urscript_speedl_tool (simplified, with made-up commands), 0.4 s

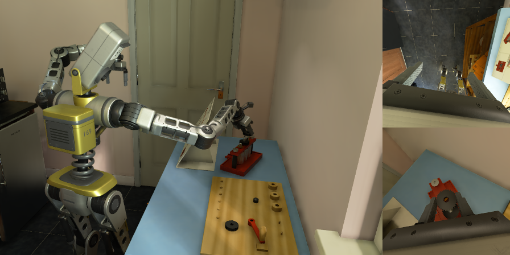R 311 584 1524, 50 77 39, 62 0 -79, 45. L -414 399 1762, 0 100 0, 92 0 -39, 110. Base. Camera 1626, 1 35 94, 100 -3 0

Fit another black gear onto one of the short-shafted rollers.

right: speedl(in_tool([0.003, -0.033, 0.062, 0.10, 0.00, -0.11]), a=5)
right: rq_move(173)
left: speedl(in_tool([0.000, 0.000, 0.000, 0.00, 0.00, 0.00]), a=5)
left: rq_move(0)
set_base([0.000, 0.000, 0.000])
